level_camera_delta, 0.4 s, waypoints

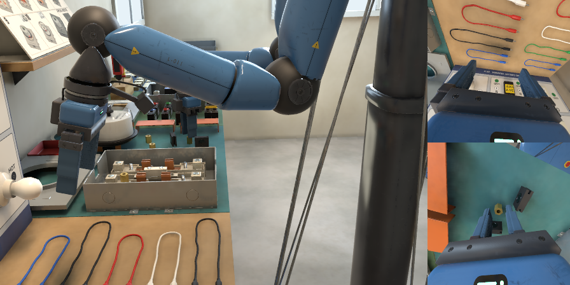R -94 436 1287, 0 100 0, 50 0 -86, 32. L -229 273 618, -24 97 -5, 2 -5 -100, 94. Base. Camera 475, -1 35 94, 100 3 0

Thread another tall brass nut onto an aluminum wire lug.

R500511500500500500500 L500500500 B500500500
